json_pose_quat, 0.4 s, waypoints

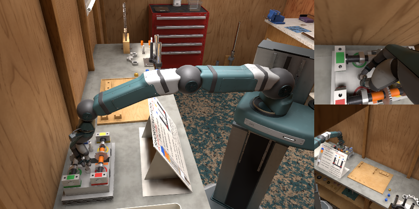R 578 -509 131, 16 45 -88, 6 -89 -45, 1, tips 8 35 124, 16 57 125, 7 45 63. Base. Camera 927 46 846, -68 -45 -58, -56 83 2
{"arm": {"position": [0.578, -0.509, 0.131], "rotation": [0.233, -0.969, -0.010, -0.083], "gripper": 0.001, "thumb": [0.008, 0.035, 0.124], "index": [0.016, 0.057, 0.125], "middle": [0.007, 0.045, 0.063]}, "base": [0.000, 0.000, 0.000]}

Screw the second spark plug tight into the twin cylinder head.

{"arm": {"position": [0.572, -0.508, 0.129], "rotation": [0.270, -0.903, 0.295, -0.156], "gripper": 0.000, "thumb": [0.010, 0.040, 0.123], "index": [0.017, 0.054, 0.124]}, "base": [0.000, 0.000, -0.001]}
